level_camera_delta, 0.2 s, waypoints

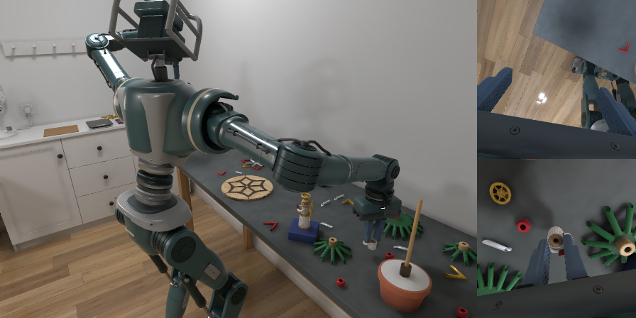R 353 527 698, 1 100 0, -99 1 -15, 19. L -333 182 1479, 0 100 0, 71 0 -71, 110. Base. Camera 594, -1 37 93, 100 3 0

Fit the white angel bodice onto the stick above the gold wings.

R502464543500483500498 L500500500 B500500500
